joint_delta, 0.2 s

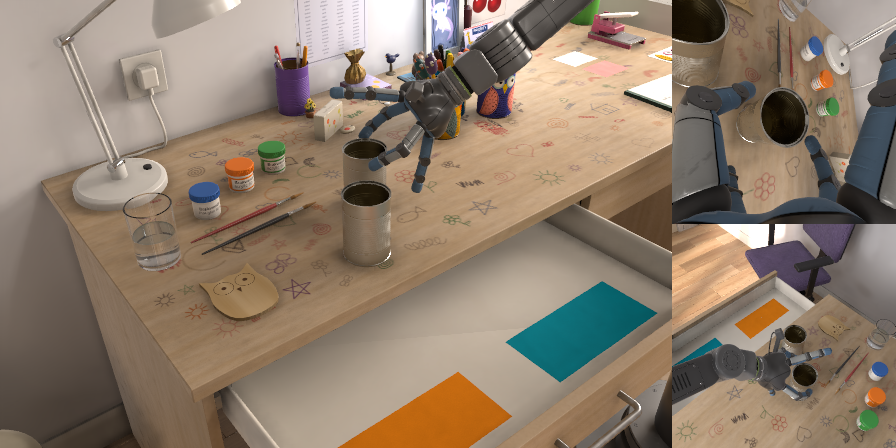R joints -44 -66 -112 98 56 -27 -20, 89 -704 111, 22 -78 -59, -96 -27 0, 89, tips 0 -53 147, 114 0 129, 0 52 147, -114 0 129. Camera 1064 -589 625, -81 -15 -56, -16 99 -3

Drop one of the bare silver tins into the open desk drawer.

R488493492488499499497480t500511500i500500500m500488500r500500500
